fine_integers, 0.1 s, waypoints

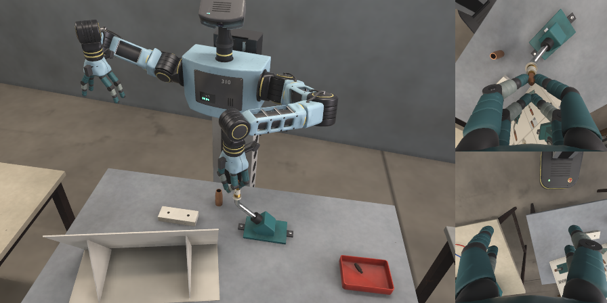R 363 -333 326, 0 0 -100, 0 100 0, 112, tips 19 -66 131, 19 66 131, -19 66 131, -19 -66 131. L 511 203 207, 0 0 -100, 55 83 0, 5, tips 19 11 131, 19 -10 131, -19 -5 131, -19 6 131. Base. Camera 1244 455 972, -73 -27 -63, -35 94 1
36321,-33291,32647,1,-31398,11,11170,1856,-6589,13114,1857,6581,13117,-1857,6579,13118,-1857,-6574,13120,51087,20323,20700,9088,30060,-22,526,1890,1117,13051,1857,-1029,13086,-1857,-518,13132,-1857,570,13137,0,0,0

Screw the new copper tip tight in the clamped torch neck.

36314,-33300,32644,2,-31408,18,11170,1856,-6583,13117,1857,6567,13123,-1857,6567,13123,-1857,-6567,13123,50584,19753,20710,15242,27496,1,0,1891,-663,12045,1857,1914,11234,-1857,2497,10994,-1857,-2444,10998,0,-6,-2
